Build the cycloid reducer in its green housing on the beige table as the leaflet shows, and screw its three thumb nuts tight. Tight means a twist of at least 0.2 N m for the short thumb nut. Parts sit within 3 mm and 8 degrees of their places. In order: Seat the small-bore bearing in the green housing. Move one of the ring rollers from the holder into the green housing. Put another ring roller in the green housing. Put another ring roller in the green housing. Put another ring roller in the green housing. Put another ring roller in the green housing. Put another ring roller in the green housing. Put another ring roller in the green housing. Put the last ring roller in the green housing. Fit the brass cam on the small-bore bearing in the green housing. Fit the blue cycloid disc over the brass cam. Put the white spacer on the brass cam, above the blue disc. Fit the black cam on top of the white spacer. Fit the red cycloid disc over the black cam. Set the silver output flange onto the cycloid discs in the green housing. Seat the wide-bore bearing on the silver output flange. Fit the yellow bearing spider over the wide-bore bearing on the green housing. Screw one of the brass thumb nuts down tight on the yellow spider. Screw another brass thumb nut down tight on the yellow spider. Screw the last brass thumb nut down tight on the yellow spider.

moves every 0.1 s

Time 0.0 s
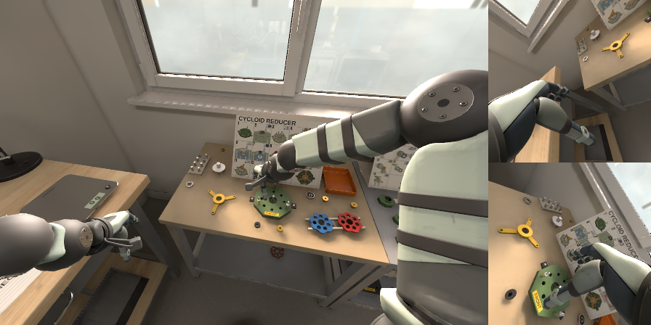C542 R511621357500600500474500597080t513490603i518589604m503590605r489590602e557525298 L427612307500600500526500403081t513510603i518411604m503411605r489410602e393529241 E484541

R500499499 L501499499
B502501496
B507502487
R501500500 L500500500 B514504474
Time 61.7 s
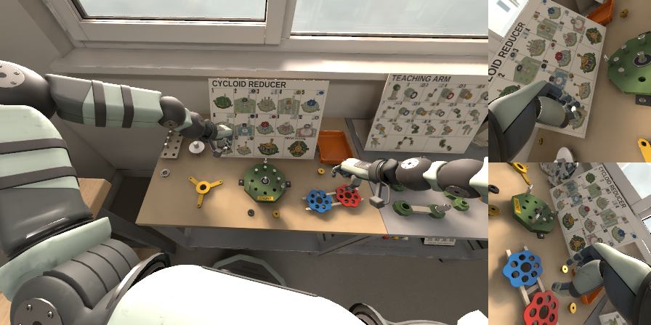C557 R574630318500600500447500585026t513512605i512566605m505536562r491534556e603529253 L484630352500600500437500423003t512471604i520454606m505454605r492464547e413543307 E512556

L544500469500501500500t503490497
L544501469t502492498i499507498
L544502469t502490497i498507497
L544504469500501499500t502491497
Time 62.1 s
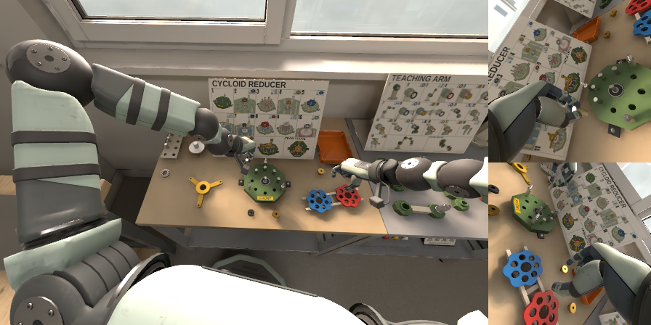C557 R574630318500600500447500585026t513512605i512566605m505536562r491534556e602529253 L503631339500600500436500423004t512471604i521455606m506454605r492464546e430539312 E512556

L543507469r500500501e550501508
L542510470i498507498e551505507
L539513473e551509504
L533517477e545513503
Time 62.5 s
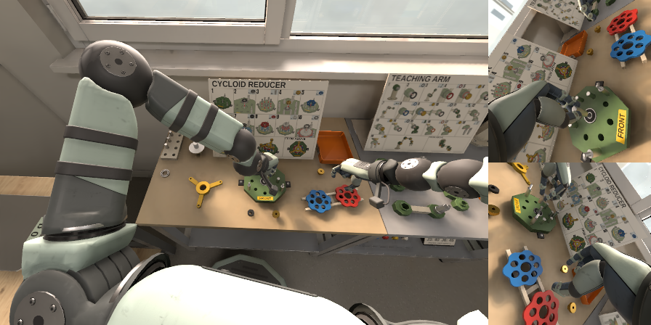C557 R574630318500600500447500585026t513512605i512566605m505536562r491534556e602529253 L520636326501600499435500424004t512471604i520454607m506454605r492464547e451540314 E512556

L524521482
L514520489
L505516495501501500500
L500509499
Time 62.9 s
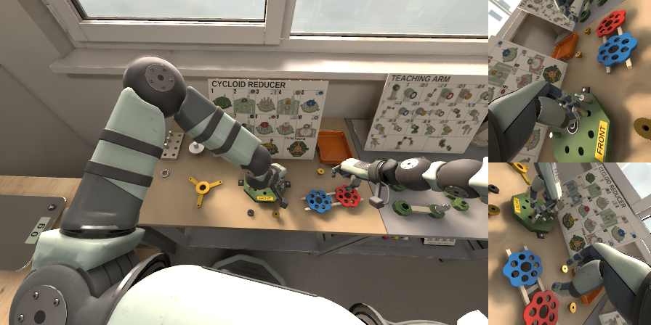C557 R574630318500600500447500585026t513512605i512566605m505536562r491534556e602529253 L526644323501600500435500424004t512471604i520454607m506454605r492464547e462546315 E512556

L498504499
hold
hold
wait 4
L499500499501500498500
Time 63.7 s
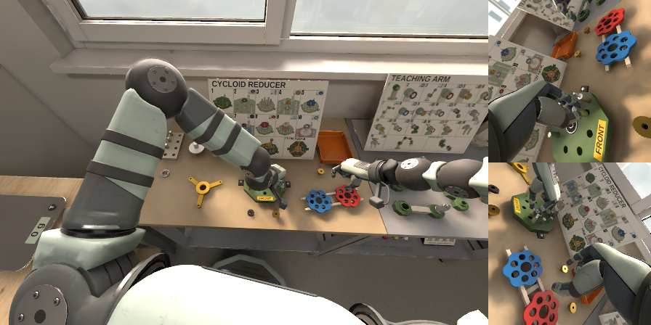C557 R574630318500600500447500585026t513512605i512566605m505536562r491534556e602529253 L525645323501600500435501424004t512471604i520454607m506454605r492464547e462547316 E512556

L499502499502499494500t503492498
L499503499503499493500
L499502499
L499502499
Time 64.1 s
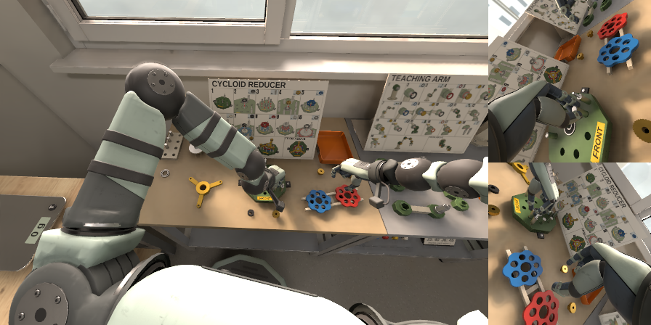C557 R574630318500600500447500585026t513512605i512566605m505536562r491534556e602529253 L526646323508600503436507424004t513471604i520454607m506455605r492464547e460549317 E512556

L499502499
L499502499
L499503499
L499504499
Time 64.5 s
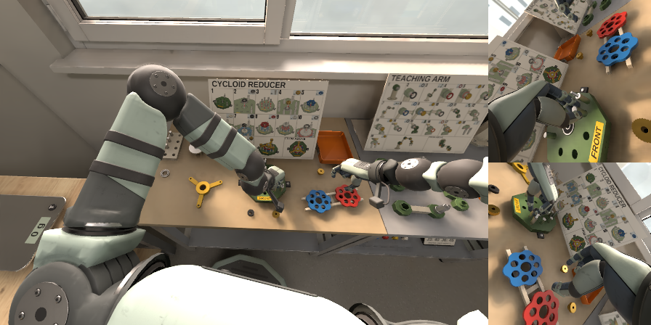C557 R574630318500600500447500585026t513512605i512566605m505536562r491534556e602529253 L526647323508600503436507424004t513471604i520454607m506455605r492464547e461550317 E512556

L499504499
L499503500500501499500
hold
L499500499500500500500t501491497m499502499
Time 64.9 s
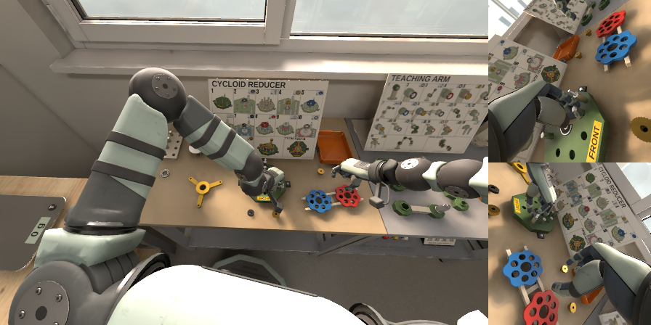C557 R574630318500600500447500585026t513512605i512566605m505536562r491534556e602529253 L526648323508600503435508424004t513471604i520454607m506455605r492464547e460551318 E512556

hold
hold
hold
Lt501496499i499504499m500501500
Lt501500500i501500500m501500500
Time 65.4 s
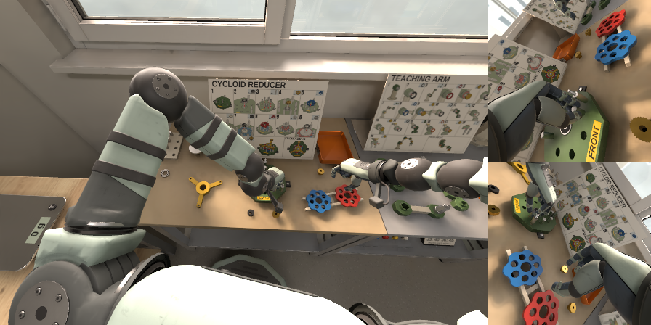C557 R574630318500600500447500585026t513512605i512566605m505536562r491534556e602529253 L526649323508600503435507424004t513471604i520454607m505455605r492464547e461551318 E512556

Lt500501500i500499500m500499500
Li500498500
Lt500501500i500495501m500498500
Li500497500m500498500
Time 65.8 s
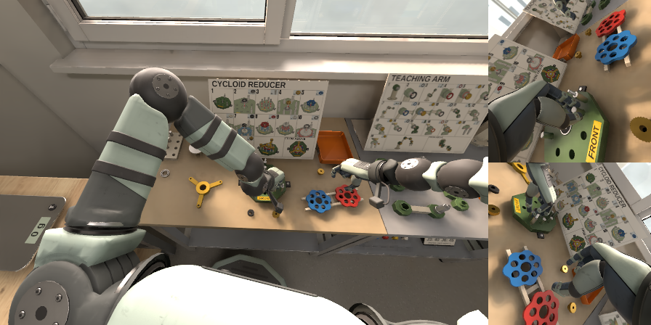C557 R574630318500600500447500585026t513512605i512566605m505536562r491534556e602529253 L526649323508600503435507424007t513473605i520454607m505453605r492464547e461551318 E512556

Lt500504500i499497499m500494500
Lt500506500i499492497m500492500r500501504
Li500489498r500502505
Lt500502500i500492499r500502506
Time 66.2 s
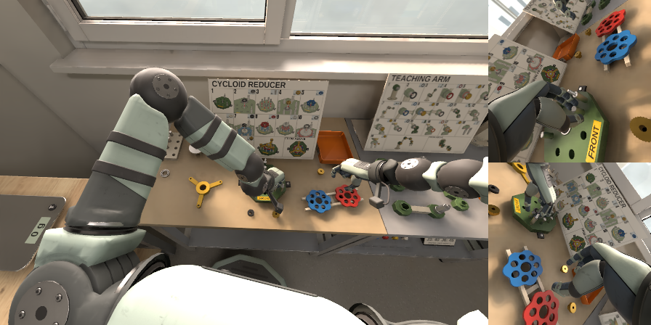C557 R574630318500600500447500585026t513512605i512566605m505536562r491534556e602529253 L526649323508600503435507424019t512478605i519447605m505446605r492465550e461551318 E512556

Lt500499500i500497501r500501504
L499499500t500498500r500501503
L499495500i500501500r500500502
L499487500
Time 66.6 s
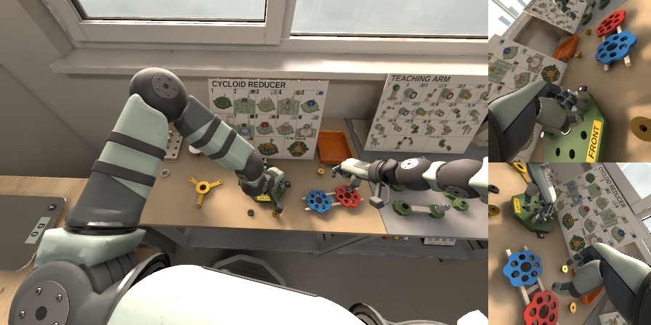C557 R574630318500600500447500585026t513512605i512566605m505536562r491534556e602529253 L526648323508600503435507424020t512477605i520444605m505445605r492466555e460551317 E512556

L492482502500501500500
L478482508500502500500
L464485515499503500500e449492501
L453489520499504501500e437496499
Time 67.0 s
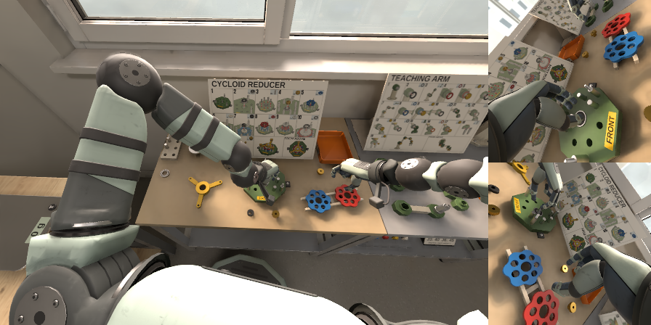C557 R574630319500600500447500585026t513512605i512566605m505536562r491534556e602529253 L517641327508600503433507426019t512477605i520445605m505445605r492466555e448545317 E512556

L448493522499505501500e434500494
L448495523500506501500e435503489
L448496523500506501500e439506484
L448497523500506501500e445507481
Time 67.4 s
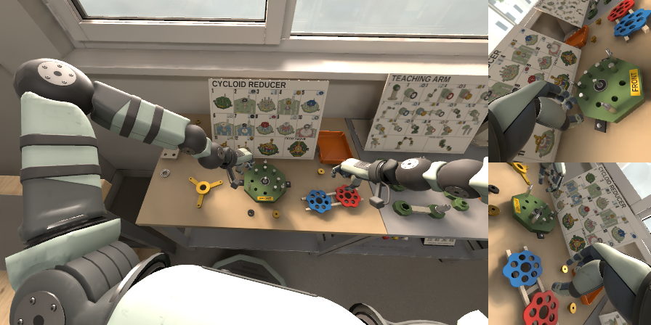C557 R574630318500600500447500585026t513512605i512566605m505536562r491534556e602529253 L496639337506600502428506431019t512477605i520445605m505445605r492466555e421546313 E512556

L448498523499506501500e452508479
L447499523499506501500
L448500523500506501500
L448500523500506502500
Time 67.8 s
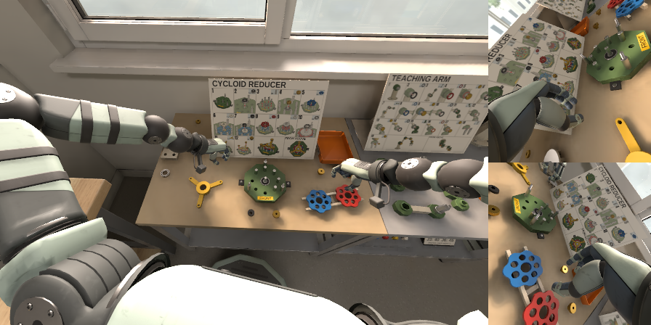C557 R574630318500600500447500585026t513512605i512566605m505536562r491534556e603529253 L474638347505600501422505438019t512477605i520445605m505445605r492466555e403549303 E512556

L448501523500505502500
L448501523500505502500
L449502523500505501500
L448502524500506501500e491510495
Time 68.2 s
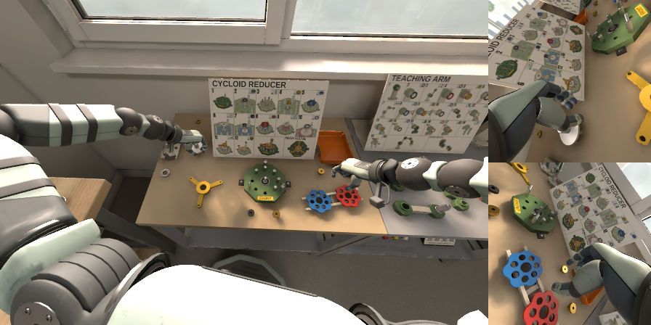C557 R574630318500600500447500585026t513512605i512566605m505536562r491534556e603529253 L453639357503600501417503444019t512477605i520445605m505445605r492466555e395551297 E512556

L448503524500506502500
L448504524500505502500
L450505522500505501500
L452507521500505501500
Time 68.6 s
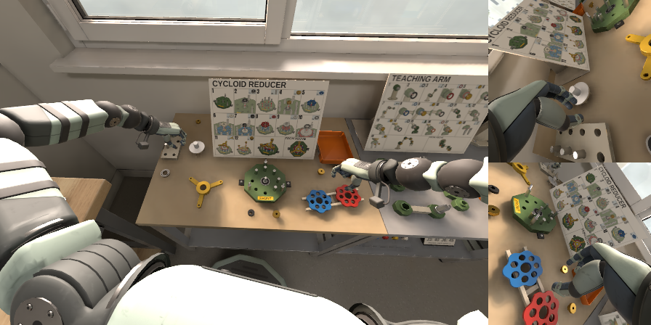C557 R574630318500600500447500585026t513512605i512566605m505536562r491534556e603529253 L430641368502600500413502451019t512477605i520445605m505445605r492466555e394556298 E512556

L460508518500504501500
L469511514501502501500
L480514508501501501500
L491516503
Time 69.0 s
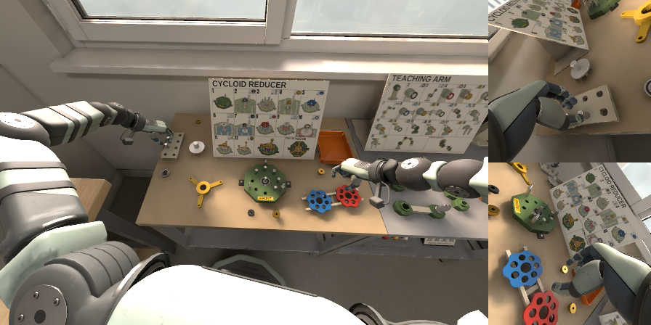C557 R574630318500600500447500585026t513512605i512566605m505536562r491534556e603529253 L417646374501600501411501455019t512477605i520445605m505445605r492466555e397562303 E512556

L499513500
L501506499
hold
hold
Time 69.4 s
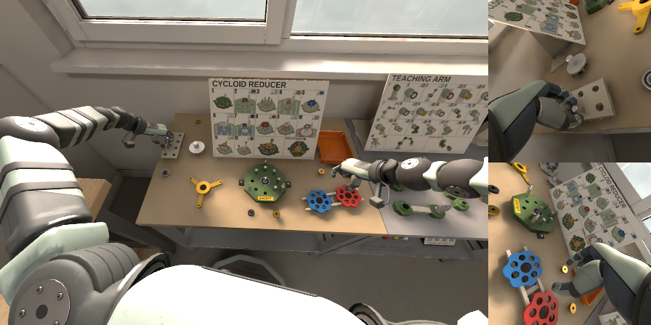C557 R574630318500600500447500585026t513512605i512566605m505536562r491534556e603529253 L416650374500600501411501455019t512477605i520445605m505445605r492466555e398565304 E512556

hold
hold
hold
L502499498
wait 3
Lt500496500i500502500m500503500
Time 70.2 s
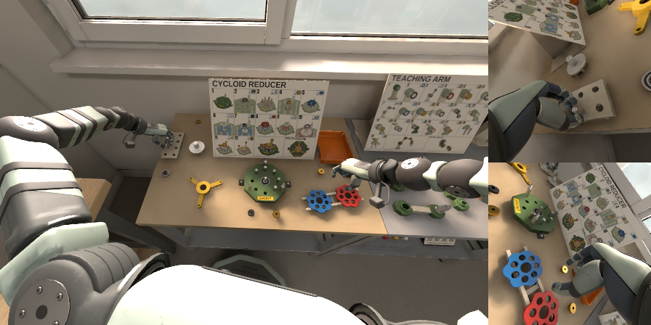C557 R574630318500600500447500585026t513512605i512566605m505536562r491534556e603529253 L417650374500600501411501455019t512477605i520445605m505445605r492466555e398565304 E512556

Lt500495500i500504500m500504500
Lt500495500m500504500
Lt500495500i500504500m500504500
Lt500495500i500504500m500504500
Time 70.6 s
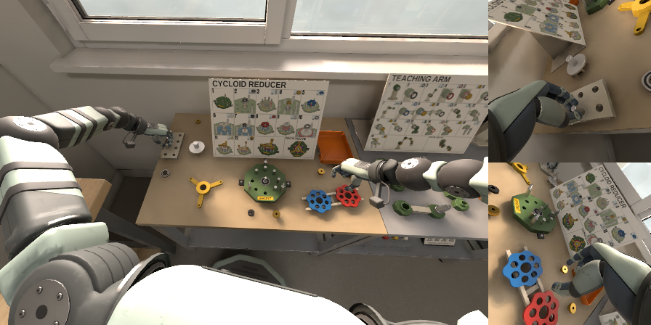C557 R574630318500600500447500585026t513512605i512566605m505536562r491534556e603529253 L417650374500600501411501455009t513471605i520449605m505450605r492466555e398565304 E512556

Lt500495500i500504500m500504500
Lt500500499i500501500m500505500
Lt500498499m501500500
Lt501493498i500503499m500501499r500500499
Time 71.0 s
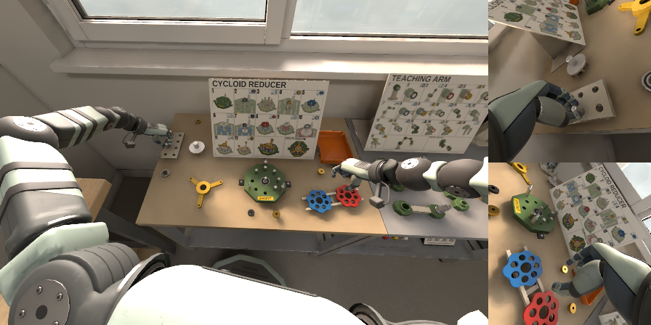C557 R574630318500600500447500585026t513512605i512566605m505536562r491534556e603529253 L417650374500600501411501455007t513471605i520450605m505452606r492466555e398565304 E512556

Lt501488496i499505498m500502498r500500497
L500494499t501490497
L500486499m500504498
L508480495r500500498
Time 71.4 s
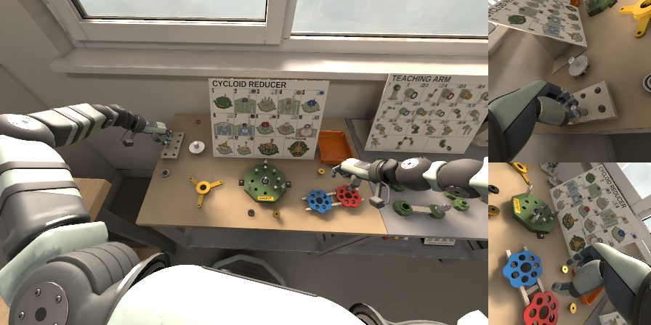C557 R574630318500600500447500585026t513512605i512566605m505536562r491534556e603529253 L417646374500600501411501455004t513468604i520450605m505452605r492466553e398563303 E512556

L521480489r500500498
L535483483r500500498
L545488479t501491497r500500498e497484492
L551492476t501490497i499506498m499505498r500500498e498489494
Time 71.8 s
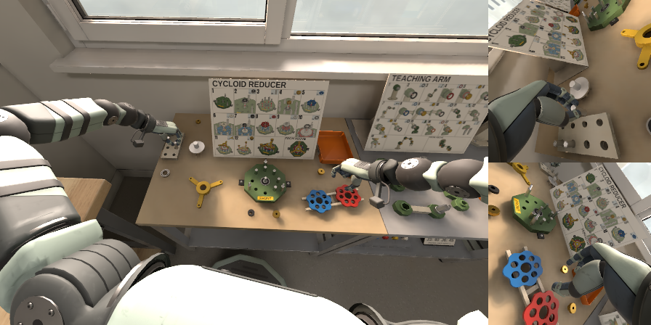C557 R574630318500600500447500585026t513512605i512566605m505536562r491534556e603529253 L432640367500600501411500455004t513468604i520450605m505452605r492466550e396555299 E512556

L551495475t501489496r500500498
L551497475r500499498
L551497476m500504498
L552498475i499507498
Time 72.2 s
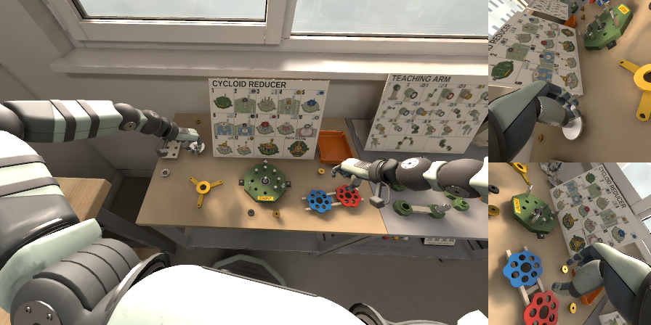C557 R574630318500600500447500585026t513512605i512566605m505536562r491534556e603529253 L454639357500600501411500455003t513468604i520450605m505453604r492465548e397551299 E512556

L551499475
L551500475t501490497r500499499
L551500476e523497517
L552501476e526498518
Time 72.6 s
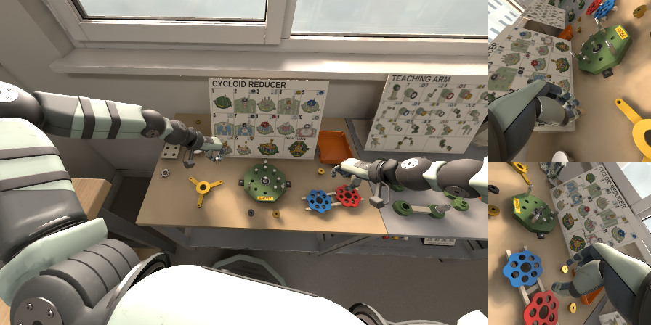C557 R574630318500600500447500585026t513512605i512566605m505536562r491534556e603529253 L475640347500600501411500455003t513468604i521451605m505453604r492464547e405548305 E512556

L551502475
L550503476
L548502477
L544503479
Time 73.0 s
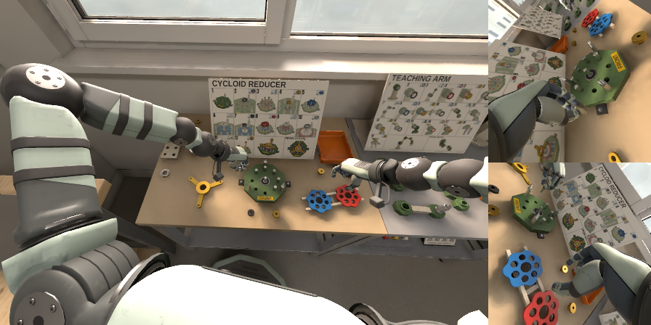C557 R574630318500600500447500585026t513512605i512566605m505536562r491534556e602529253 L496641337500600500411500455003t512468604i521450605m505453604r492464547e419547312 E512556

L536504483
L526505487
L515507492
L507506496
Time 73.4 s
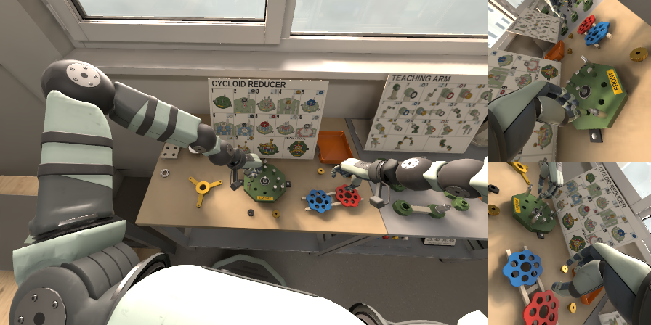C557 R574630318500600500447500585026t513512605i512566605m505536562r491534556e602529253 L506644332500600500411500455003t512468604i521450605m505453604r492464547e430547316 E512556

hold
hold
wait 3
L498500500
Lt502490497i498508497m500503499
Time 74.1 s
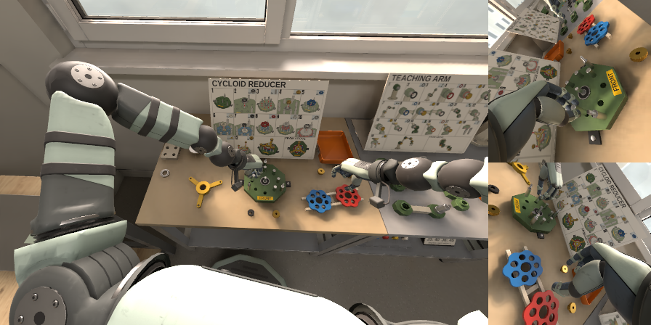C557 R574630318500600500447500585026t513512605i512566605m505536562r491534556e602529253 L506644332500600500411500455003t512468604i521450605m505453604r492464547e431548316 E512556

hold
L499499499
hold
hold
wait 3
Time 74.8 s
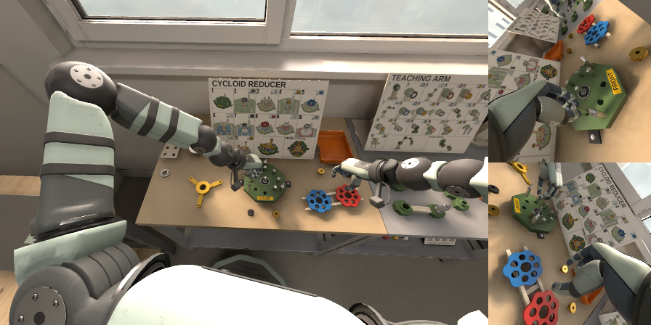C557 R574630318500600500447500585026t513512605i512566605m505536562r491534556e602529253 L506644332500600500411500455003t513468604i520451605m505453605r492464547e431548316 E512556

L498500499501500497500
L497502498501500493500
L496504498501500492500
L497503498
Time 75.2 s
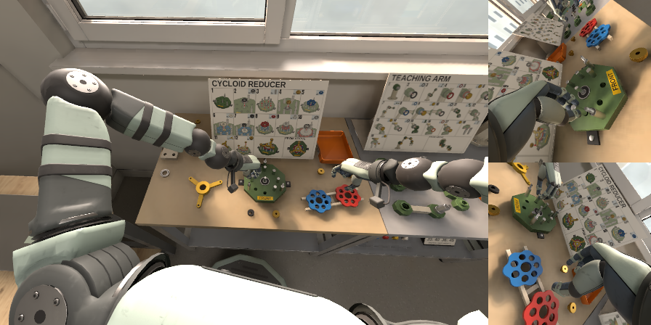C557 R574630318500600500447500585026t513512605i512566605m505536562r491534556e602529253 L505645332508600501411507455003t513468604i520451605m505453605r492464547e426551316 E512556

L499502499
L500502499
L500503499
L499503499
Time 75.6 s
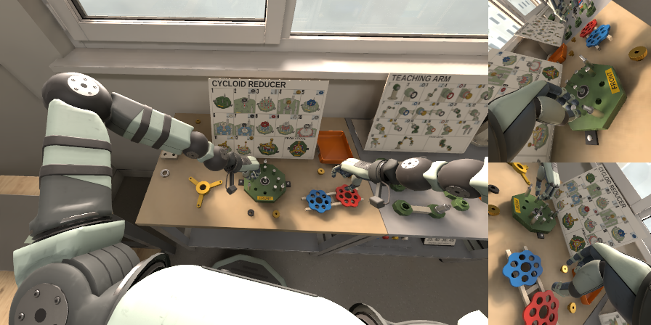C557 R574630318500600500447500585026t513512605i512566605m505536562r491534556e602529253 L505646332509600502411508455003t513468604i520451605m505453605r492464547e426553317 E512556

L499503499e500507502
L499504499
L500503499
hold
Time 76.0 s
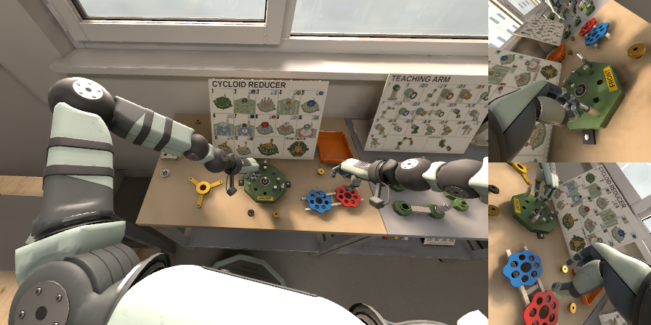C557 R574630318500600500447500585026t513512605i512566605m505536562r491534556e602529253 L505649332509600502411509455003t513468604i520451605m505453605r492464547e426555317 E512556

hold
hold
hold
hold
hold
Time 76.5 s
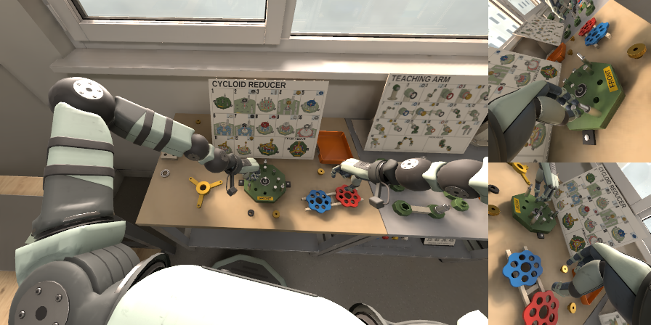C557 R574630318500600500447500585026t513512605i512566605m505536562r491534556e602529253 L505649332509600502411509455003t513468605i520451605m505453605r492464547e426555317 E512556

L500500499
hold
hold
Lt502492497i498506497m500502499
Lt500497499i499502499m500501499
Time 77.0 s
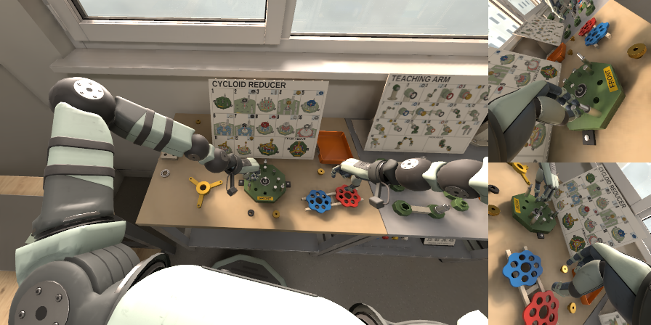C557 R574630318500600500447500585026t513512605i512566605m505536562r491534556e602529253 L505649332509600502411509455003t513468605i520451605m505453605r492464547e426555317 E512556

Lt500501500i500499500m500499500
hold
Lt500501500i500499500m500499500
Lt500501500i500499500m500498500
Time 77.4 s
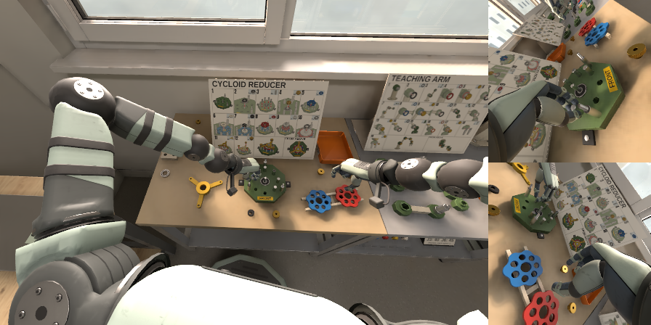C557 R574630318500600500447500585026t513512605i512566605m505536562r491534556e602529253 L505649332509600502411509455006t512470605i520449605m505452604r492464547e426555317 E512556

Lt500503500i500497500m500496500
Lt500507500i500494500m500492501r500501502
Li500495500r500502505
Li500498500m501496501r500502506
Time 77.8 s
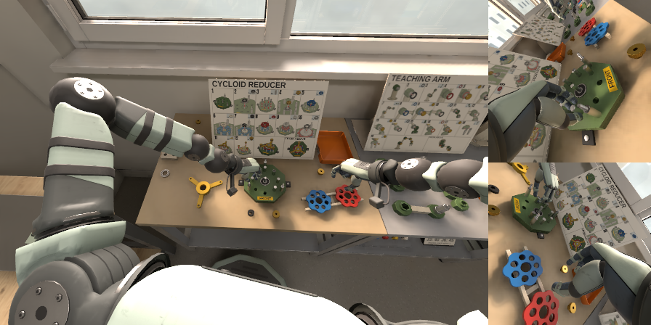C557 R574630318500600500447500585026t513512605i512566605m505536562r491534556e602529253 L505649332509600502411509455018t512475605i520444605m505445605r492465549e426555317 E512556

Li500501500
Lr500500504
L499498499
L499491499
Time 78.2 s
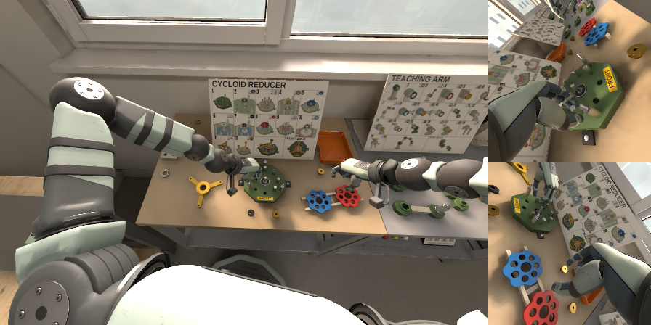C557 R574630318500600500447500585026t513512605i512566605m505536562r491534556e602529253 L505649332509600502411509455019t512477605i520445605m506444606r492466555e426555317 E512556

L497484500
L488481506500499500500
L476483513
L464487520500498501500
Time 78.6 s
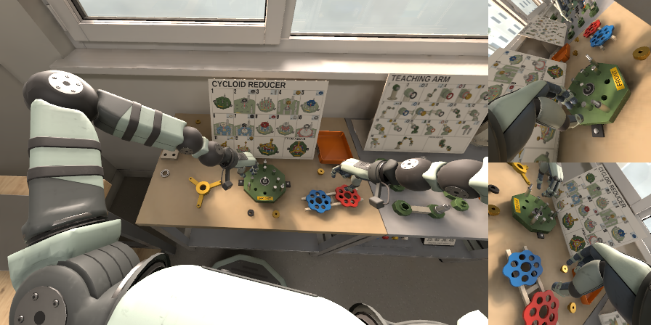C557 R574631318500600500447500585026t513512605i512566605m505536562r491534556e602529253 L500642335509600502412508454019t512477605i520445605m506444606r492466555e420550314 E512556

L455491524500497502500
L452493526e467501482
L453495525500498501500e470504483
L452497526500497501500e475505485
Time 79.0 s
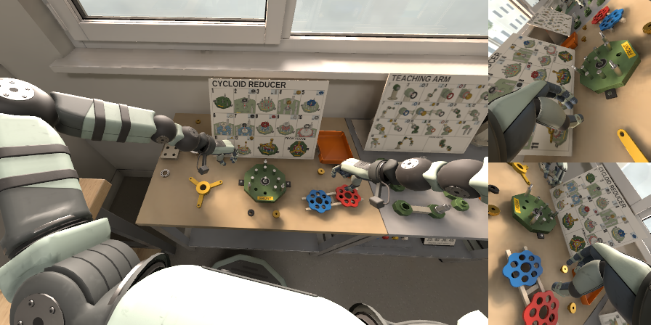C557 R574630318500600500447500585026t513512605i512566605m505536562r491534556e603529253 L481639346507600502413507451019t512477605i520445605m506444606r492466555e407549306 E512556

L453498526499497502500e480504487
L454499526499497502500e484505489
L453500526500497502500e487506491
L453500526500497501500e491505494
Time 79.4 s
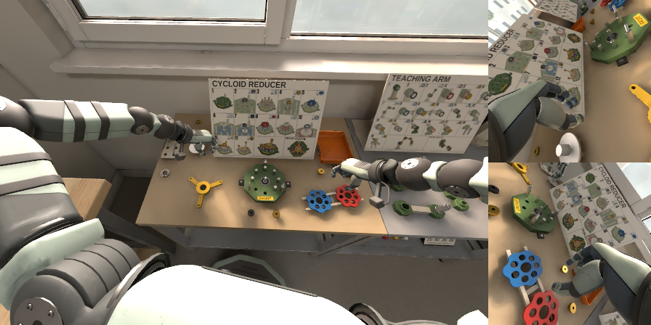C557 R574630318500600500447500585026t513512605i512566605m505536562r491534556e603529253 L462638357504600501415505447019t512477605i520445605m506444606r492466555e399552301 E512556

L453500526500497501500
L453501526500497502500
L452503526500497502500
L453504526500497502500
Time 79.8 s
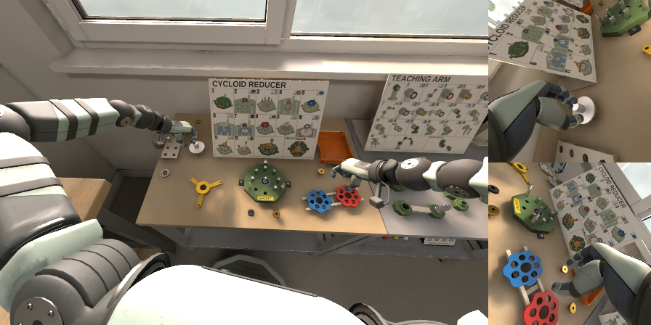C557 R574630318500600500447500585026t513512605i512566605m505536562r491534556e603529253 L442639369503600501417503444019t512477605i520445605m506444606r492466555e397554300 E512556

L454505526500497501500
L456506525500497501500
L460507522500498501500
L468510518500498501500
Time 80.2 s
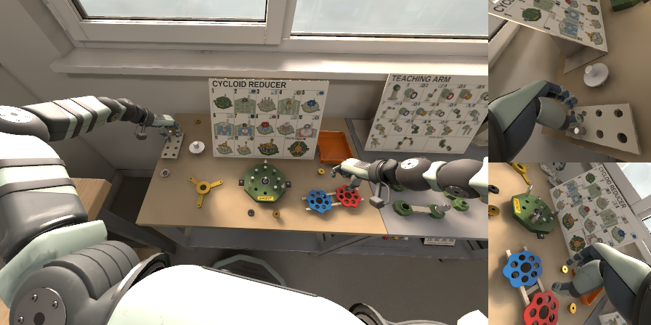C557 R574630318500600500447500585026t513512605i512566605m505536562r491534556e603529253 L423642379501600501420502441019t512477605i520445605m506444606r492466555e399560304 E512556

L478512512500499501500
L488515506
L496516501
L500511499
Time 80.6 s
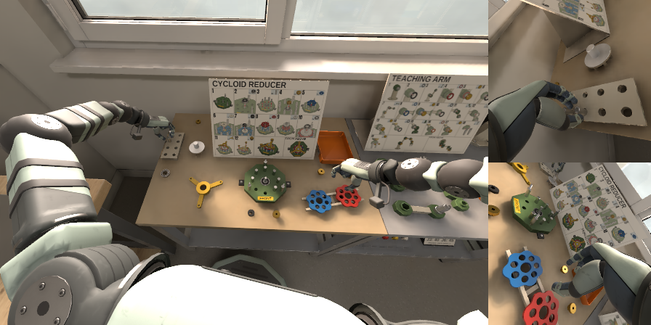C557 R574630318500600500447500585026t513512605i512566605m505536562r491534556e603529253 L417649383501600500420501440019t512477605i520445605m506444606r492466555e401567307 E512556

hold
hold
hold
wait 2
L501498498
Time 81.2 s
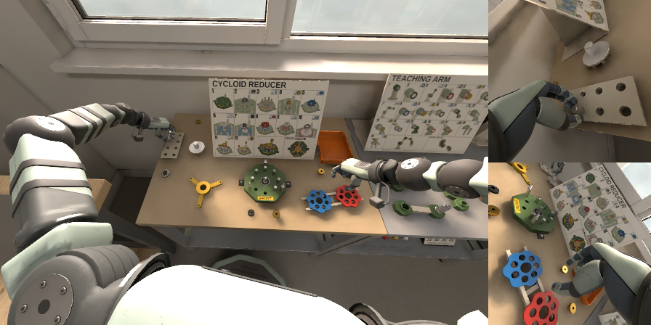C557 R574630318500600500447500585026t513512605i512566605m505536562r491534556e603529253 L417650383501600501420501440019t512477605i520445605m506444606r492466555e402568307 E512556

hold
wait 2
Lt500496500i499503500m500504500
Lt500494500i499505500m500506500
Li500505500m500506500
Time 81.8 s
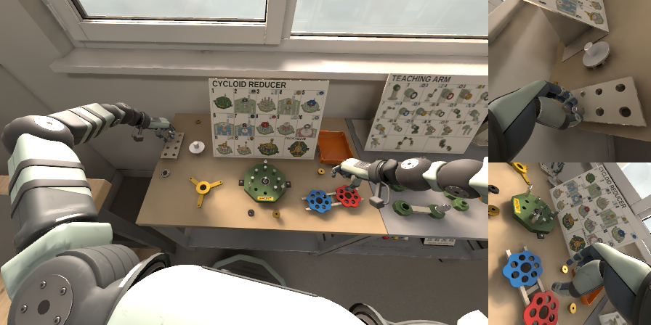C557 R574630318500600500447500585026t513512605i512566605m505536562r491534556e603529253 L417650383501600501420501440014t512474605i520447605m506447606r492466555e401567307 E512556

Lt500495500i500505500m500506500
Lt500495500i500505500m500506500
Li500505500m500506500
Lt501496499i500501500m500502499
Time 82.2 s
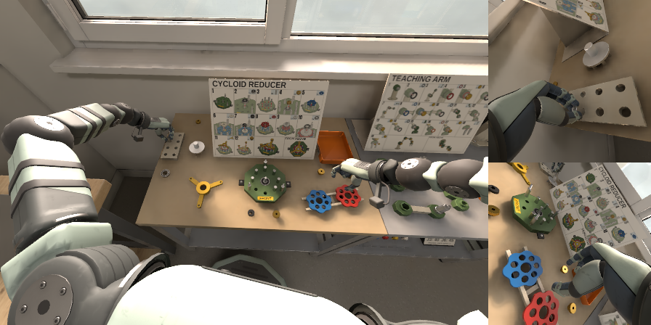C557 R574630318500600500447500585026t513512605i512566605m505536562r491534556e603529253 L417649383501600501420501440006t512471605i520452606m506453607r492466555e401567307 E512556

Lt501491497i499502499m499503498r500500499
Lt502487495i499504498m499504497r500500497
Li499506497m499505496
L501495499t501488496i498509497m500506497
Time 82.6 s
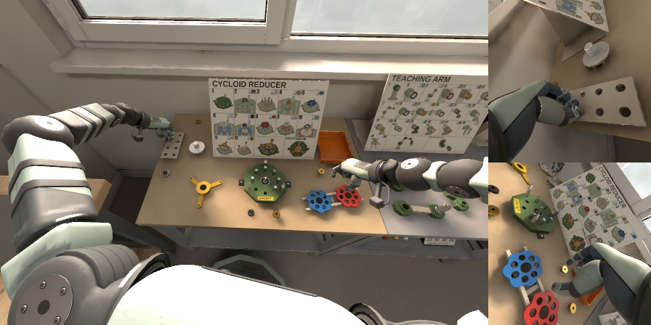C557 R574630318500600500447500585026t513512605i512566605m505536562r491534556e603529253 L417650383501600501420501440003t513468604i521451606m505454605r492466553e401567307 E512556

L501486499r500500498
L505478496m500504499r500500498
L513473490500501500500r500500498
L525473483500502500500
